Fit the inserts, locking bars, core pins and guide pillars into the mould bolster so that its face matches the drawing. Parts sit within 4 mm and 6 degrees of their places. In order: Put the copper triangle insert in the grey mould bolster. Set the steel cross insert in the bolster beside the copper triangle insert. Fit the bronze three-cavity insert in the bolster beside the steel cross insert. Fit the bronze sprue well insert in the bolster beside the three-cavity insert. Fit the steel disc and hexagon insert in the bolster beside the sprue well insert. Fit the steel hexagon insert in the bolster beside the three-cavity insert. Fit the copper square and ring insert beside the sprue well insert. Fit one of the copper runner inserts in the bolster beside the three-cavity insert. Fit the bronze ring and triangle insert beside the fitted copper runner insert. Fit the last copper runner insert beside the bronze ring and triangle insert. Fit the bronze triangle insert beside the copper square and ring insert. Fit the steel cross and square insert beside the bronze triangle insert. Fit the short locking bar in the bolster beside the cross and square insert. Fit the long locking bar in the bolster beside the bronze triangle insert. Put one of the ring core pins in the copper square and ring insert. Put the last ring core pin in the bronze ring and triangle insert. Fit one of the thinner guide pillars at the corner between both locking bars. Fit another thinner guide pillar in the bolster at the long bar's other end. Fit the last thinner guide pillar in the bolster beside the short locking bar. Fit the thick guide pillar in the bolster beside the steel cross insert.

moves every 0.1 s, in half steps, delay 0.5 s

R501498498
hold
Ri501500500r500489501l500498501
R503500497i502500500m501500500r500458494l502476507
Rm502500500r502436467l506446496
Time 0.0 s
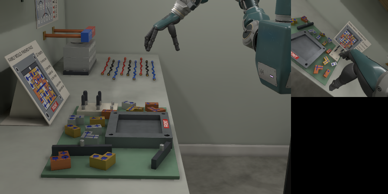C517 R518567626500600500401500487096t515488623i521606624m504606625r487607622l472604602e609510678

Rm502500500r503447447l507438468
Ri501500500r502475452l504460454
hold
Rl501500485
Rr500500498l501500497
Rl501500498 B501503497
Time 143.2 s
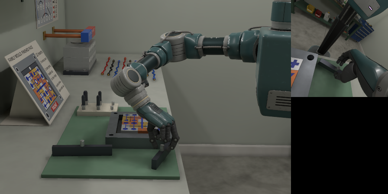C517 R514624516505600499592495462027t515526625i523568625m506567626r490540566l479539560e528559590

Rt500500499i500495500m500499500
Rt500500499i500495500m500500499
Rt501508498i500498499m500495498
Rt502519495i499494497m500490496r500500498l500501498
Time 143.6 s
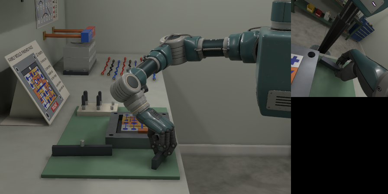C517 R514628516505600499592495462016t515531625i523563625m506561626r490540566l479539560e527562589

Rt503528490i498489495m499486494r500500497l500500497
Rt503530488i498487495m499485493
Rm499484492r500500497l501500497
Ri498487495r500500497
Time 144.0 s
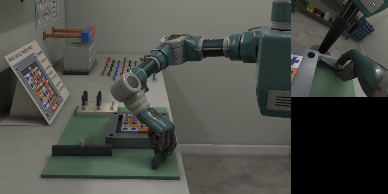C517 R514628516505600499592495462014t515531624i524559626m506560626r490540566l479539560e527562589

Rl501501498
Ri497487495r499500497l500500498
R502496499
R502478499r500500497l500500498
R501456502500502500500
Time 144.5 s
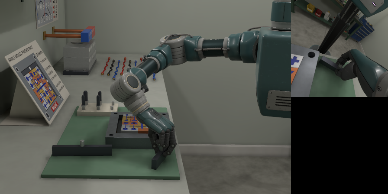C517 R514628516505600499592495462010t515534624i524559625m506559626r491540563l479539557e527562589

R498430514500508500500e510460524
R496418530500516500500r500501499l500501499e520450539
R489430553500524500500
R487456569500532500500
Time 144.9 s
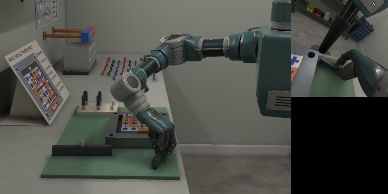C517 R514628516505600499592495462010t515534625i523559625m507559626r490540559l479539554e527562589

R484480579500536500500t504529488r499501499l500501499
R484492581502538501500e555492563
R484496581502538501500e557492557
R483496578502538501500r500502499e560494554
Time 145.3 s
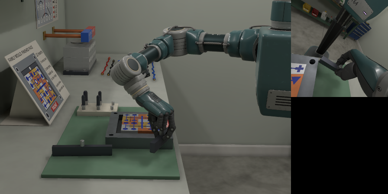C517 R512613523505600498588495453010t515534625i523559625m507559626r491541557l479540552e532553597

R484496579500538500500e556498547
R484498581500538500500
R484498581500538500500
R484496581502538501500
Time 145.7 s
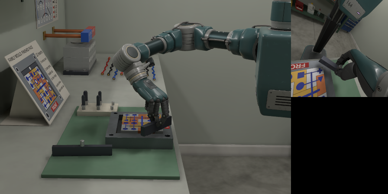C517 R509611538504600497575495434010t516534625i523559625m507558626r490541557l478541551e540552607

R484496579502538501500
R482496580500538500500e547498525
R482496580500536500500e544494522
R484494581500536500500
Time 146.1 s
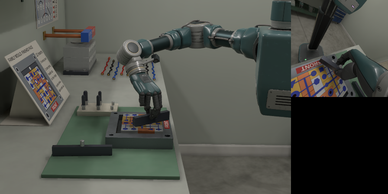C517 R505611555503600496554495416010t516534625i523559625m507558626r490543556l478541551e552552618

R484498579500538500500
R486504575500536500500
R488512557500526500500
R492516535502518501500
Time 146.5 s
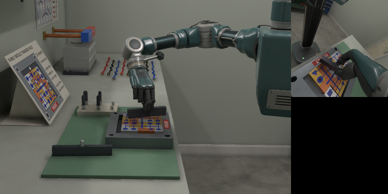C517 R502611572503600495530495405010t516534625i523559625m507558626r490543556l478541551e563552624

R496508515t502529488
hold
R502496499500500500500
R503496497
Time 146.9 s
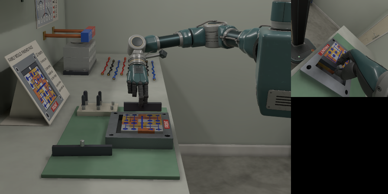C517 R498613590502600494503494400010t516534625i523559625m507558626r490543556l478541551e572553628

hold
hold
R501496496501498496500
R501498498502498494500
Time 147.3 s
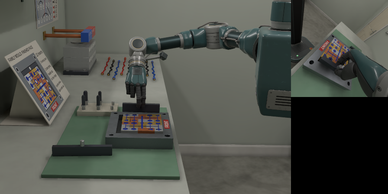C517 R497615592501600495499495400010t516534625i523559625m507558626r490543556l478541551e573554628

R499500498504498493500
R501500498504498493500
R502502494
R502504494e490496497
